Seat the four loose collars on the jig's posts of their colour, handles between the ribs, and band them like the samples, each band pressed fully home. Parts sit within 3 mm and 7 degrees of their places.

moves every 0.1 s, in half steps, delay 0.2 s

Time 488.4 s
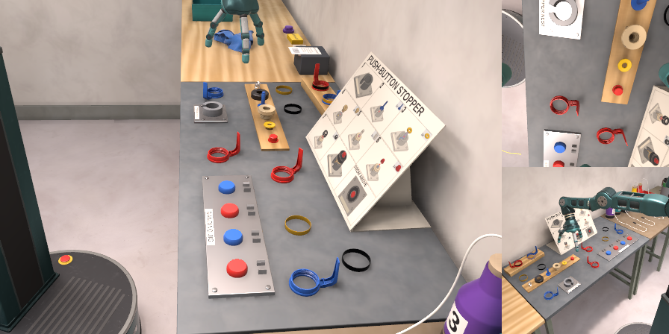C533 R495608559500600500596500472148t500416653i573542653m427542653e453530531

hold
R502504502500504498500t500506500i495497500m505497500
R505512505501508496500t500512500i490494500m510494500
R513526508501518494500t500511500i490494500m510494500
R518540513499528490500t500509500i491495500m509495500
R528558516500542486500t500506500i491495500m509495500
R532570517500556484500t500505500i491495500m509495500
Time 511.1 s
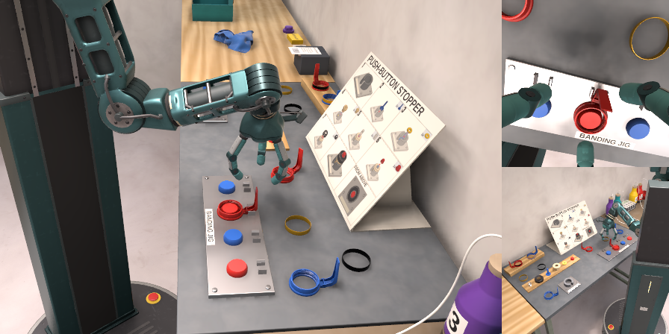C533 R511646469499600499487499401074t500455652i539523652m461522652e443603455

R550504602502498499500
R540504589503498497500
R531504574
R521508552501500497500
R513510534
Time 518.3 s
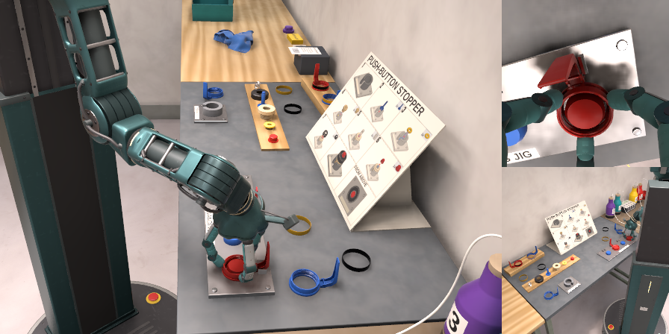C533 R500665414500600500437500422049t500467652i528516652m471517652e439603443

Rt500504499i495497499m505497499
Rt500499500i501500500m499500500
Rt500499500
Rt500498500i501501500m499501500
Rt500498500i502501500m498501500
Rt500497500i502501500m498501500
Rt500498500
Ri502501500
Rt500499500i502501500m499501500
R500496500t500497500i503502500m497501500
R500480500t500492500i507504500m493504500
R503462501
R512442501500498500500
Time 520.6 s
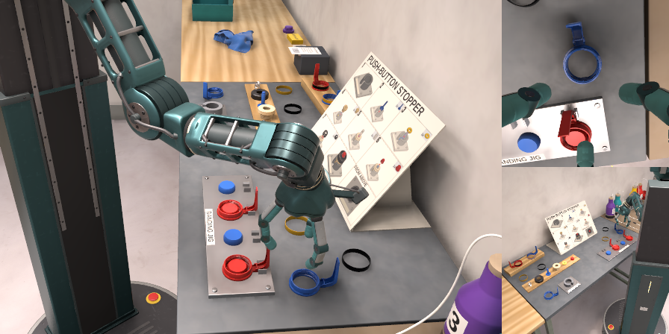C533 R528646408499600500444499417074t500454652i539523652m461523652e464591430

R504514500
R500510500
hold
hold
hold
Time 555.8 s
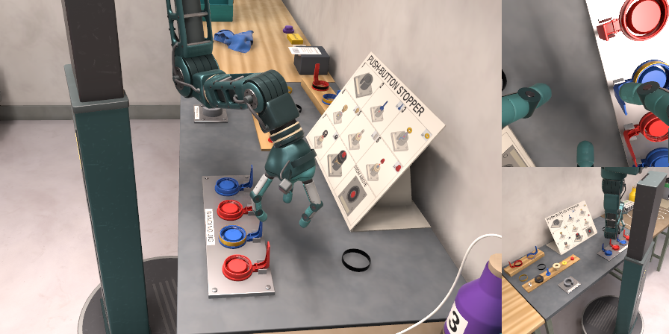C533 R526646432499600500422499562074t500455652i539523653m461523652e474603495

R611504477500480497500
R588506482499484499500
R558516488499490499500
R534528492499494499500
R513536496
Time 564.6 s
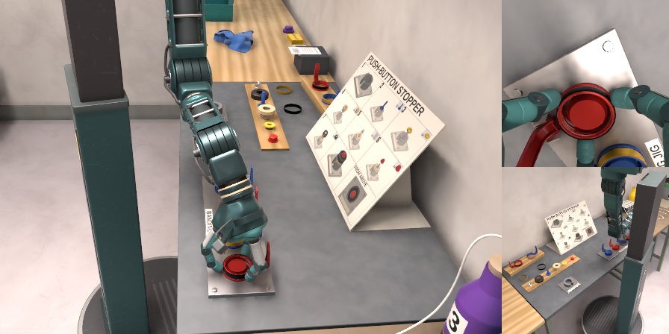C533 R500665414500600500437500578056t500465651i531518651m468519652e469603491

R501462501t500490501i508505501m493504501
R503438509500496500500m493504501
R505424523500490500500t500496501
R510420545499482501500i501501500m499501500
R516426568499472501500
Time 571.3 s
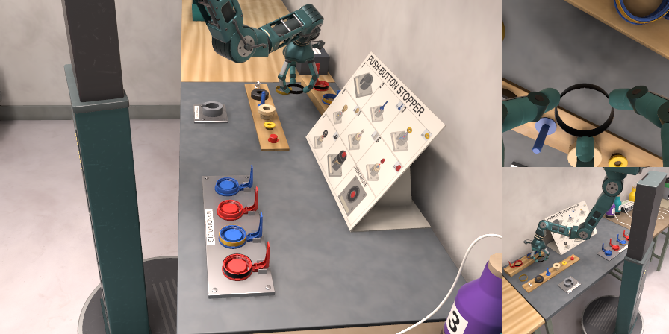C533 R540650597500600500514500401052t500464651i530517651m471517651e492597535

R477490386500544503500
R474488375500550503500
R474488372500552503500
R473488371500552503500
R473488371498552504500
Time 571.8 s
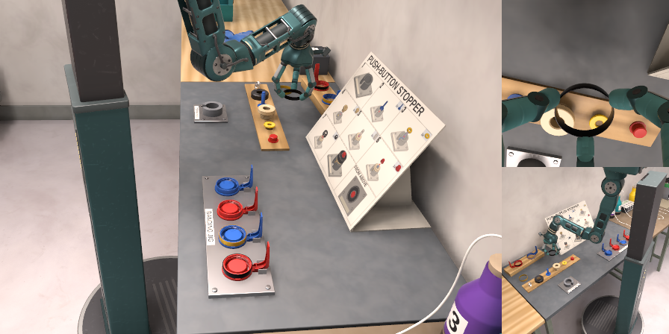C533 R536645575498600501484500401052t500464651i530517651m471517651e478604520

R473486371497554503500
R472486372497556503500
R467486373497556503500
R464488373497556503500
R462490376496558504500
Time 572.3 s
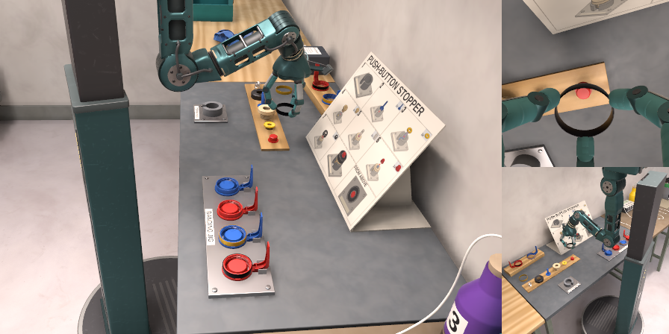C533 R528641538496600503436500423052t500464651i529517651m471517651e458605510

R461492379494560503500
R460494380494560503500
R456496382494560503500
R453500382493562501500
R451502383492562500500
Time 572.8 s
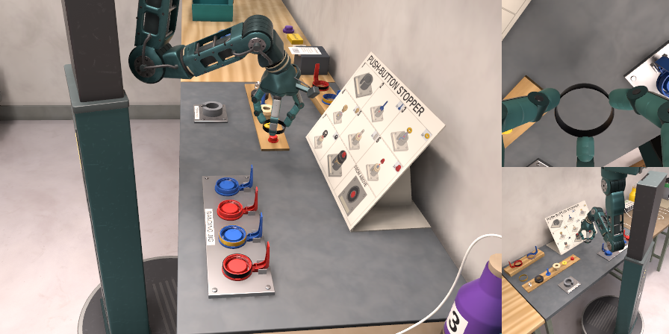C533 R519639510496600504408498460052t500464651i529517651m471517651e445603516

R451506386492562500500
R450510387493564498500
R451520389493564498500
R456530393494560500500
R462532406496552498500
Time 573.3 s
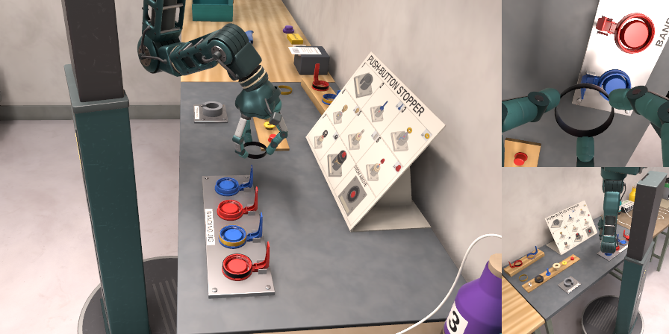C533 R505639478498600502402498520052t500464651i529517651m471517651e449603528

R469530424496542498500
R480524447497528500500
R486516469497516500500
R493508484499508499500
hold
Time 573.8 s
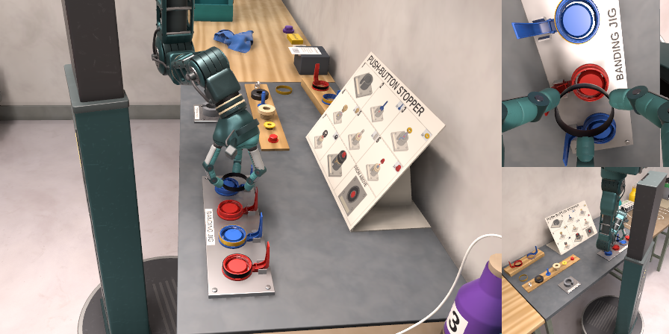C533 R496646457500600501419500559052t500464651i529517651m471517651e457604526

hold
hold
B498500505
B492500519
R500500500 B486500536
B482499545
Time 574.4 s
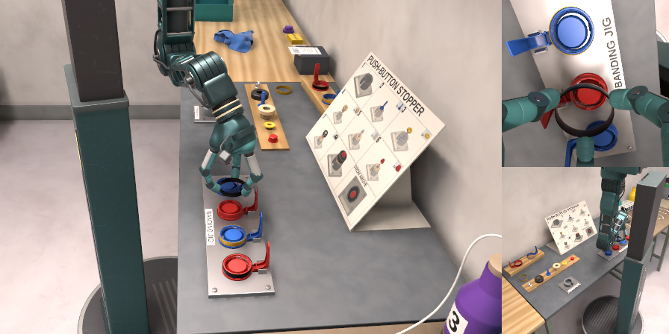C533 R495647455500600500421500561052t500464651i529517651m471517651e457604526

R497498500500500500500 B484499540
B491500524
R503500500
R506502501
hold
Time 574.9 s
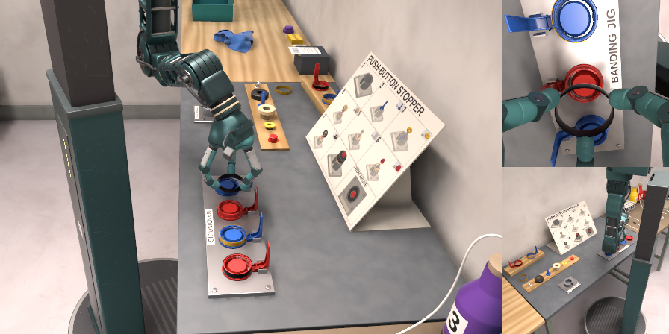C533 R494647458501600500414501551052t500464651i529517651m471517651e448604524

hold
hold
hold
hold
hold
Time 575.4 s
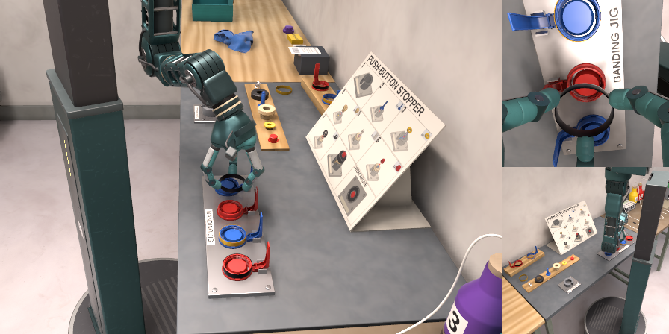C533 R495647459500600500414500551052t500464651i529517651m471517651e448604524

hold
hold
R490500497502498499500
R484504495504496495500
R486514495511498482500
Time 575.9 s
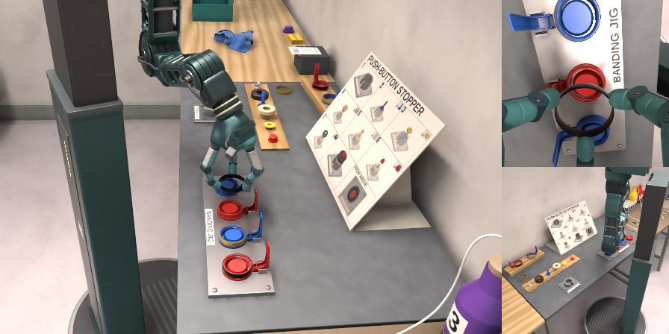C533 R495647459500600500414500551052t500464651i529517651m471517651e448604524

R493524498516500471500
R499530498516502471500
R502534499512504479500
R500532500
R500526500
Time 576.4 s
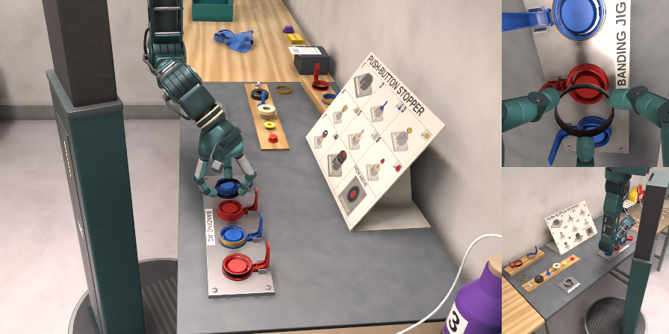C533 R493651458517598509415510551052t500464651i529517651m471517651e452604525

R500514500500500500500
hold
R500500500
hold
R500502500
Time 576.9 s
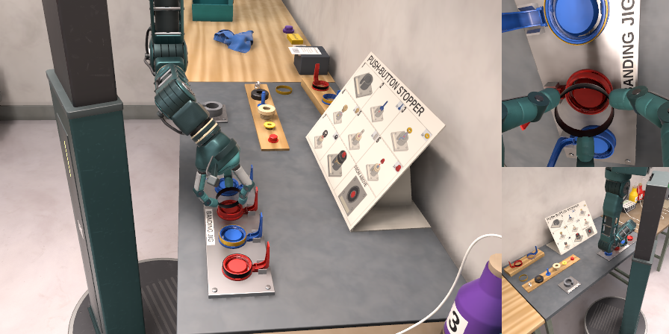C533 R493656458521597512416512552052t500464651i529517651m471517651e453604525

R500510500
R498518501
R498520501
R500518500
R503514500
R504508502
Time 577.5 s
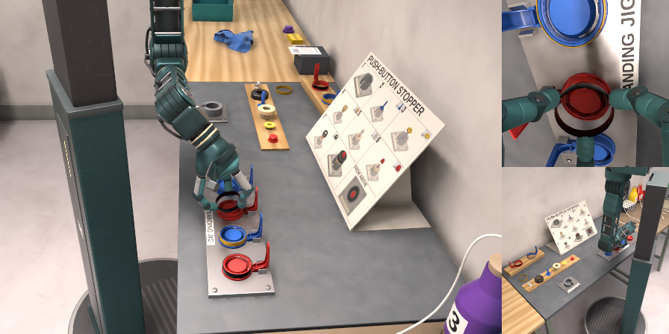C533 R493660458521597512416512552052t500464651i529517651m471517651e453604525

R505506504
R506506505498500501500
R508508504494500512500
R508506504488500521500
R508506504485500526500
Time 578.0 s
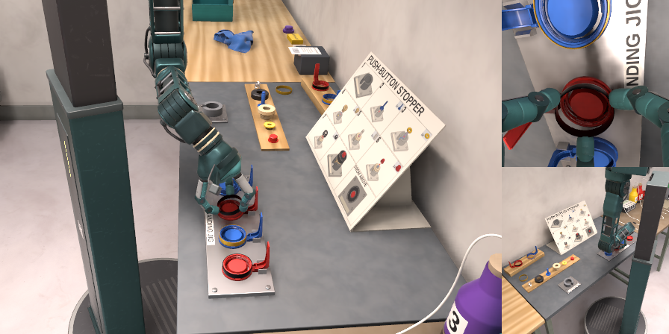C533 R494662459520597511416511552052t500464651i530517651m471517651e452604526

R507506502485500524500
R504508502490500517500
R500506500494500509500
R500504500
R500502500
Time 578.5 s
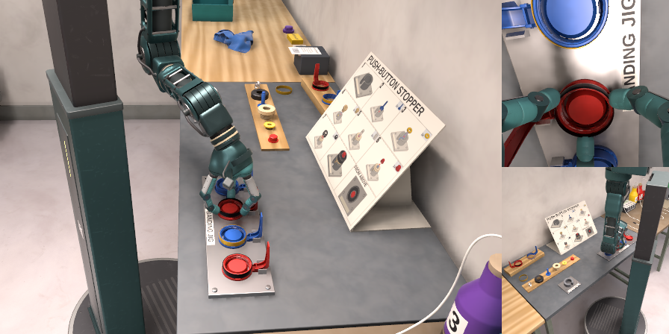C533 R495664459501600501414500552052t500464651i530517651m471517651e448604526

hold
hold
R500508500t500529488i464479479m535479480
R500516500t500536483i458475470m542475471
R500522500t500536482i457475469m542475470
R500526500i458475470
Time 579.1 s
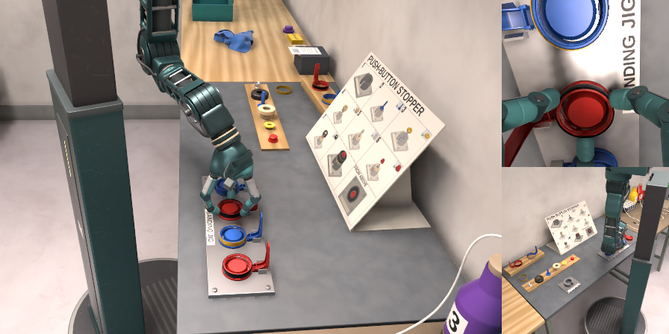C533 R495665459500600500414501552052t500465651i529517651m471517651e447604526

R500530503t500536482i458476472
R501530502
hold
R498526501
hold
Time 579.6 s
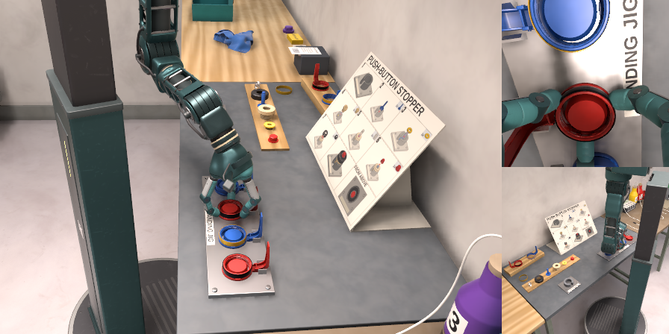C533 R495666459501600499415502552051t500466650i529517650m471517650e447604525

hold
R500512503t500527489i466480482m534480481
R500500503t500510497i487493496m513492496
R500500503t500499500i499500500m500500501
Rt500499500i501500500m499500500
R498500501t500499500m499500500
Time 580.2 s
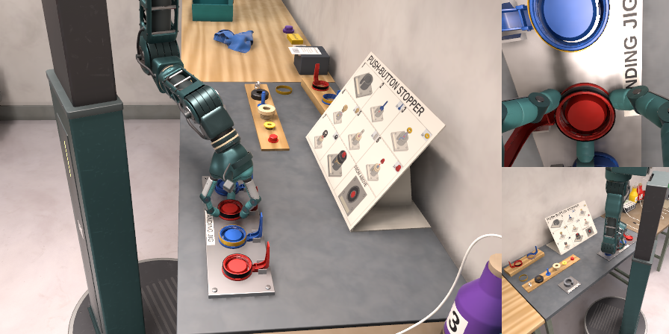C533 R495666459500600499415501552052t500465651i530517651m471517651e447604526

R498498501t500501500
R500482500t500498500i502501500m498501500
R501460502t500493500i507504500m493504500
R506434508500496500500t500490501i509505501m491505501
R512418519500490500500t500494501i506504501m494504501
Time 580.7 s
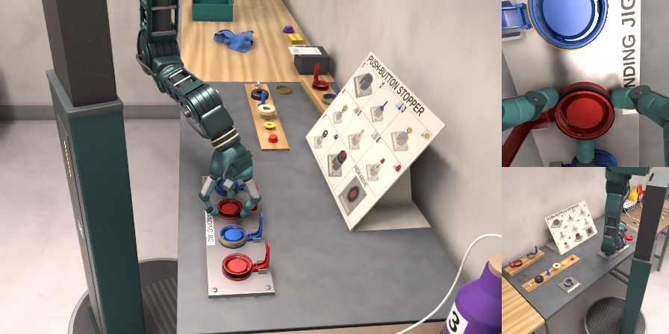C533 R494664459500600500414500552057t500462651i532518651m468518651e447604526

R519412538500482500500t500498501
R527414560500476500500
R535426584499466498500
R541442602499456498500
R544458617502450499500
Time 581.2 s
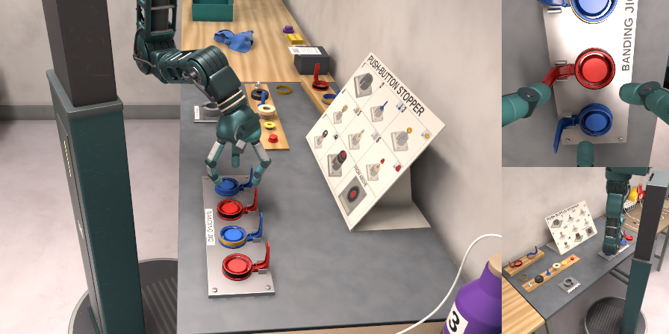C533 R498644466500600499409501542074t500454652i539523652m461523652e444603526

R544468622504448499500
R543480625506446501500
R543490625506446501500
R544498629506446501500
R541504632506448501500
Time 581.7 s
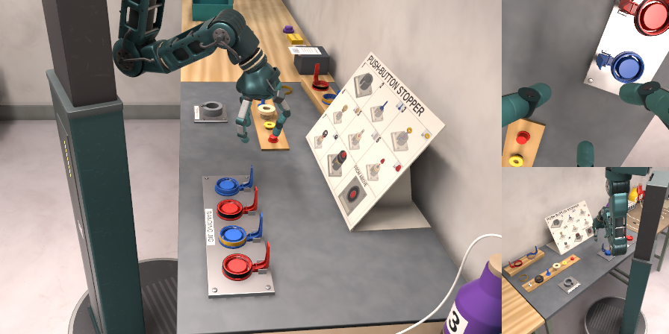C533 R509633495501600500400501500074t500454652i539523652m461523652e435602519

R539508633506450501500
R538510634504450502500
R536510638503452500500
R536510638503452500500
R536512638503454500500
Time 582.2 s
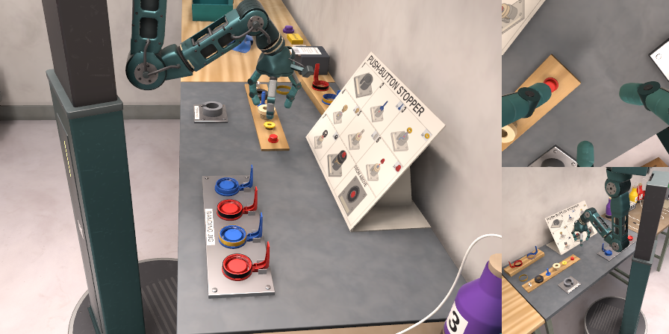C533 R519634529499600502410500456074t500454652i539523652m461523652e445605508

R534514639503454500500
R532516641501456502500
R530516640501458502500
R527516640500458503500
R524514639500458503500
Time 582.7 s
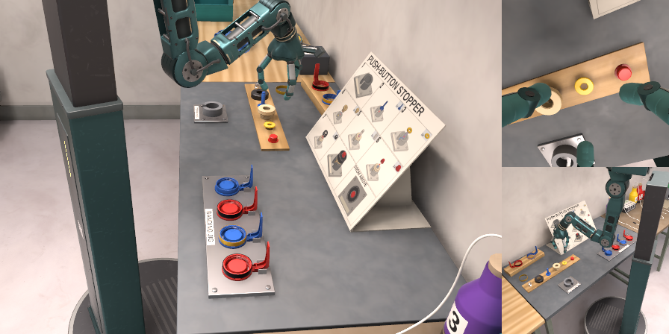C533 R526636560497600501433499426074t500454652i539523652m461523652e466605517

R524512639500460503500
R523512638500460503500
R520510634501460502500
R519506633503462498500
R516504625505464496500
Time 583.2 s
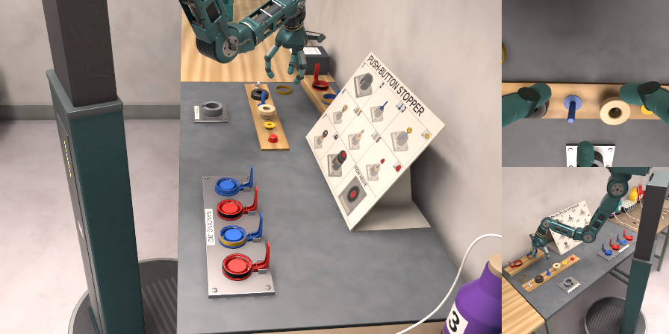C533 R532640595494600497463495407074t500454652i539523652m461523652e484596538

R512502616506466495500
R507498592508472494500
R503496570507480492500
R502498546505488494500
R499498528503492498500
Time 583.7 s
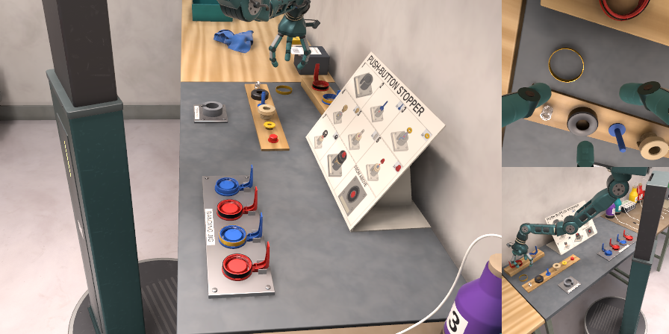C533 R535641629497600498497498400074t500454652i539523652m461523652e496576561

R501500512502496499500
hold
hold
hold
R500498500
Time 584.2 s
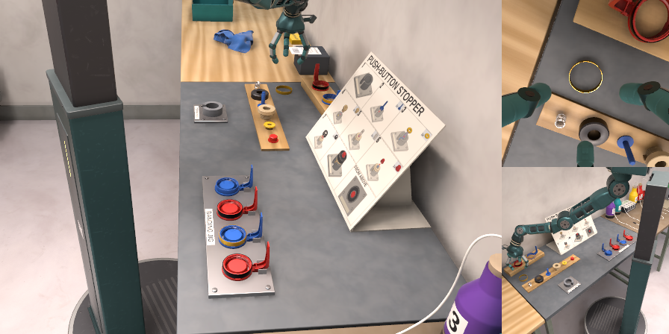C533 R535641636500600499504499400074t500454652i539523652m461523652e498569567

hold
Re498514497
Re496524495
Re496532495
Re498534497
Re498540497
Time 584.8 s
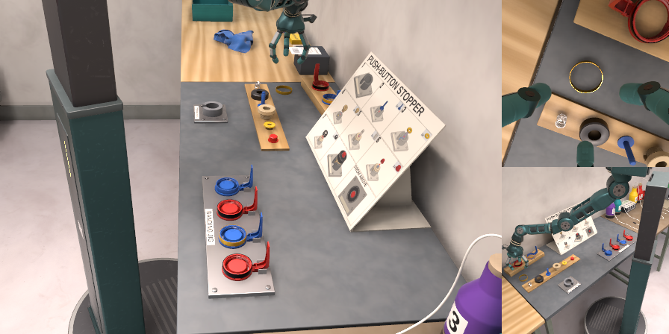C533 R535641636500600500504500400074t500454652i539523652m461523652e497571566

R500498500e498542497
Re499542498
Re500542500
Re501542502
Re502540503
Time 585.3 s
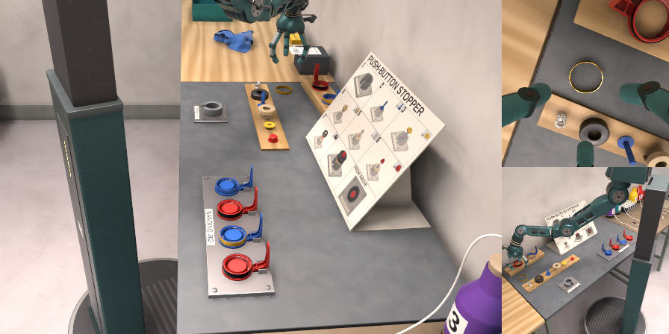C533 R535641636500600500504500400074t500454652i539523652m461523652e497582565

Re502538503
Re504536505
Re504532505
Re504528505
Re504524505
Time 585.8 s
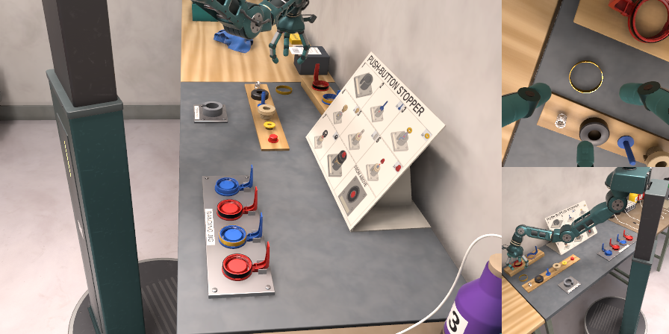C533 R535641636500600500504500400074t500454652i539523652m461523652e497592566

Re502520503
R500502500e502516503
Re501510502
hold
hold
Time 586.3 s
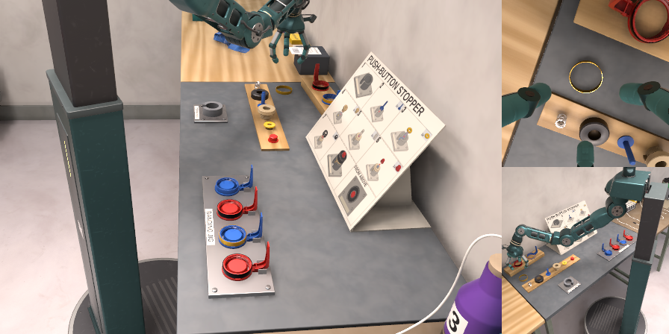C533 R535641636500600500504500400074t500454652i539523652m461523652e498598567

hold
R500504500
R502514499500498500500
R502528499500496500500
R500546497500496500500
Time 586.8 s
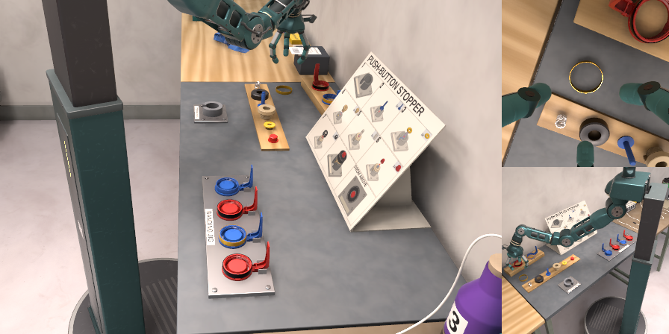C533 R535641636500600500504500400074t500454652i539523652m461523652e498599567

R500560497500496500500
R500556497
R502542499
R500522500
R500508500
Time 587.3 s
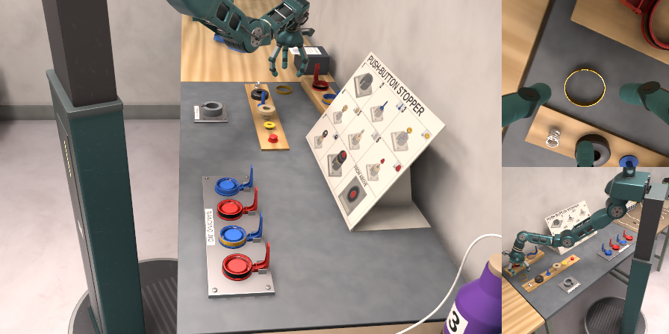C533 R536653636500600499507499400074t500454652i539523652m461523652e497601566

hold
hold
R500510500
R497524500
R496538498
R497546500
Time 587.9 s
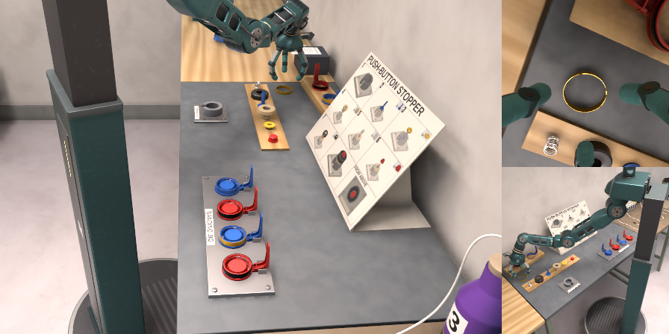C533 R536656636500600500507500400074t500454652i539523652m461523652e497601565

R499546498
R500538500t500502500i498499500m502499500
R500526500t500503500i496498500m504498500
R500516500t500511498i487492498m513492497
Rt500501500i498499500m502499500
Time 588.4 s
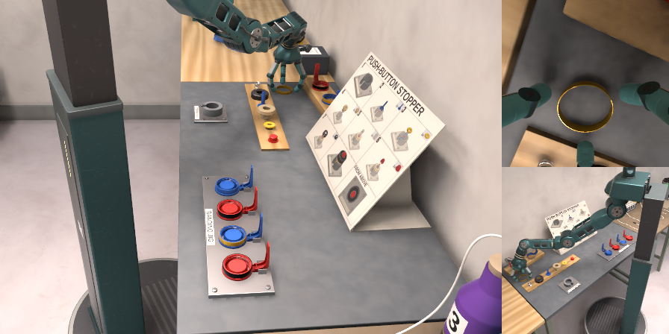C533 R535667635500600499507499400073t500455652i539522652m461522652e497601565

Rt500499501i502501501m498501501
hold
Rt500506501i495497501m505497501
Rt500512500i490494500m510494500
Rt500513500i489494500
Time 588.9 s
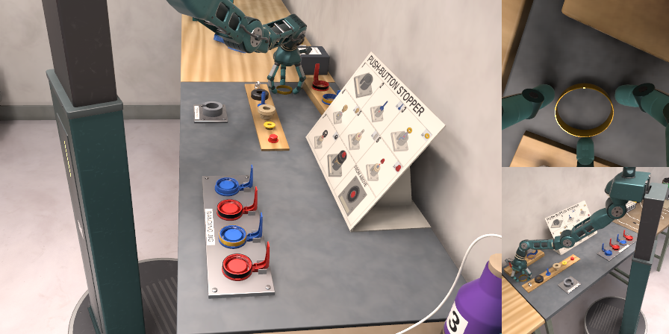C533 R535668635500600500507500400066t500458653i536521652m465520652e497601566

Rt500508498i491495497m510495497
Rt500515494i480489491m520489491
Rt500522490i472484485m528484485
Ri473484487m527485487
hold
Rt500521492
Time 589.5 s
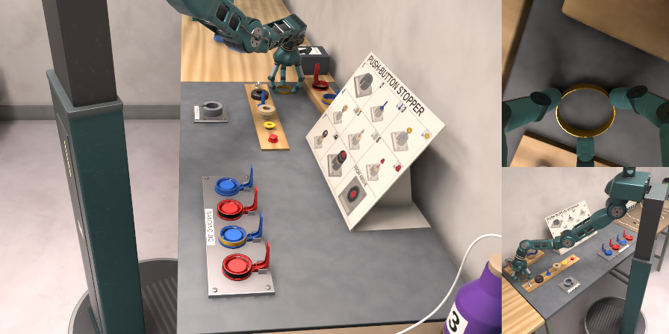C533 R535668635500600500507500400053t500465652i530517652m470517652e497601566

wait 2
R500478500
R499454498
R497428492500496500500
R488418481500488500500
R477420462500478500500
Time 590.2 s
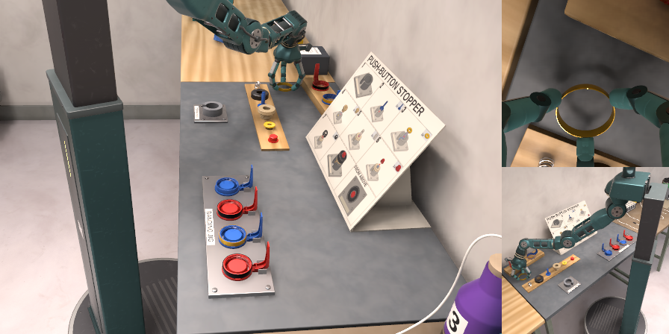C533 R535664635500600500507500400052t500466652i530517652m470517652e497602565

R465432443498466501500
R451456421498454501500
R442478409498446501500
R444498412498448501500
R453506427498456501500
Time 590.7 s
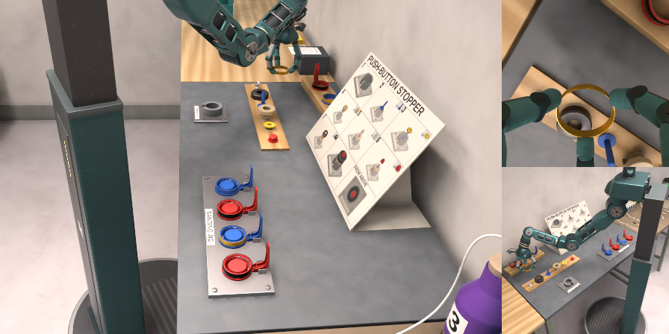C533 R528646624501600500530500405052t500466652i530517652m470517652e494610558

R467510449497468502500
R480510470498480501500
R490506487498490501500
hold
hold
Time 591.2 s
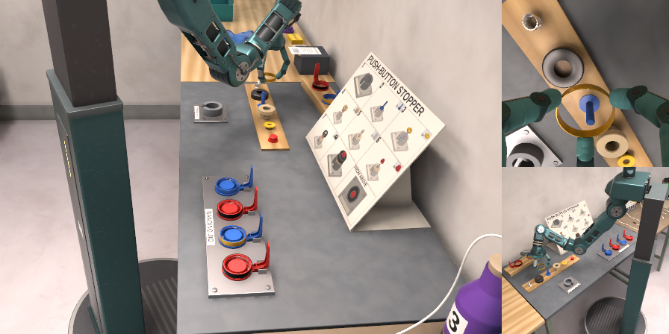C533 R518646608501600500560500420052t500466652i530517652m470517652e489619549

hold
R500502500
hold
Re498494497
Re496488495
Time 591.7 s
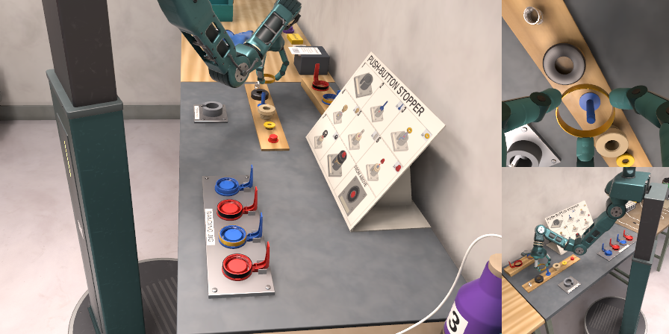C533 R517647607500600500561499421052t500466652i530517652m470517652e489619549

Re495484494
R500502500e495482494
Re494478492
Re494476492
Re493472490
